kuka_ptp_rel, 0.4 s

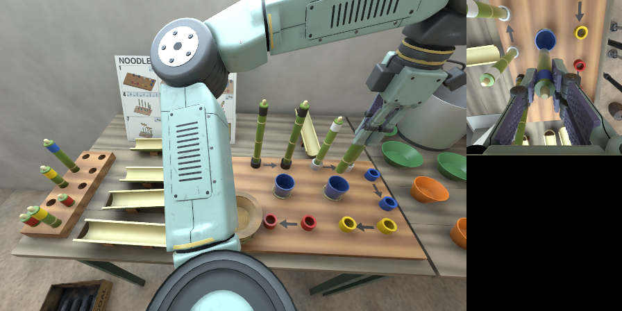R joints -8 119 68 100 57 104 6, 495 -331 250, 0 1 -100, -95 30 1, 19. Torso joints 590. Base. Head -8 48. Camera 234 -11 518, 66 -9 -74, -14 -99 0

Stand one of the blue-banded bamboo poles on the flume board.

PTP_REL {A1 16.15, A2 -0.83, A3 10.75, A4 -14.81, A5 5.53, A6 -1.72, A7 1.04}
GRIP(0.7)
